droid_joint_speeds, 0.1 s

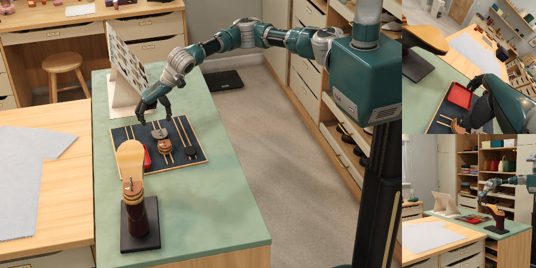R joints 73 66 -73 97 59 -64 44, 610 -328 204, 1 1 -100, 99 -15 1, 67, tips 15 5 124, 23 88 125, 6 88 125, -10 41 66, -22 39 59. Torso joints 827. Base. Camera 879 1144 1129, -23 -80 -56, -95 31 -6

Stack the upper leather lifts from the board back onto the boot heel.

[-0.41, 0.25, -0.07, -0.13, 0.03, 0.63, -0.27, 0.30, 0.000, 0.000, 0.000, 0.000, 0.000, 0.000, 0.000, 0.000, 0.000, 0.000, 0.000, 0.000, 0.000, 0.000, 0.000, 0.000, 0.000, 0.000, 0.00]
